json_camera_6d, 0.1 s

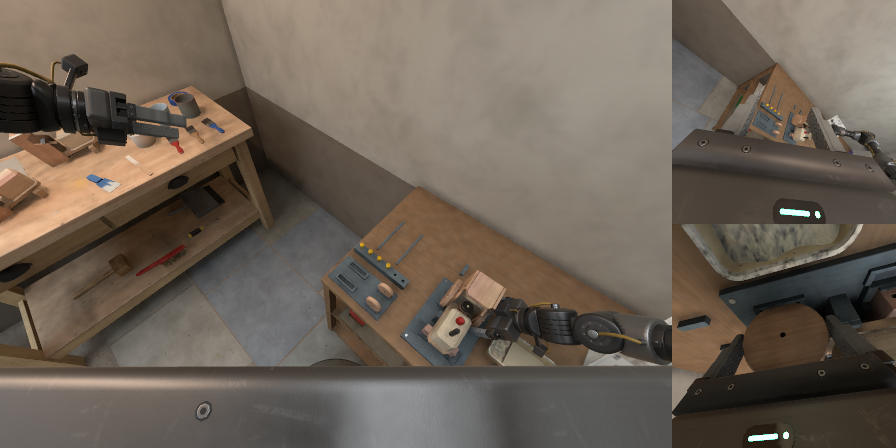R 440 279 756, -36 22 91, -69 59 -42, 110. L -317 -190 485, 75 -7 66, 66 0 -75, 70. Base. Head 0 55. Camera 1622, 0 -57 -82
{"right": {"position": [0.440, 0.279, 0.756], "rotation": [0.626, 0.777, 0.060, -0.692, 0.590, -0.415], "gripper": 0.110}, "left": {"position": [-0.317, -0.190, 0.485], "rotation": [-0.053, -0.997, -0.049, 0.660, 0.001, -0.752], "gripper": 0.070}, "base": [0.000, 0.000, 0.000], "head": [-0.002, 0.959]}

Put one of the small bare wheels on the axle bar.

{"right": {"position": [0.451, 0.276, 0.733], "rotation": [0.627, 0.777, 0.060, -0.693, 0.591, -0.414], "gripper": 0.110}, "left": {"position": [-0.317, -0.190, 0.485], "rotation": [-0.053, -0.997, -0.049, 0.660, 0.001, -0.752], "gripper": 0.070}, "base": [0.000, 0.000, 0.000], "head": [-0.002, 0.959]}
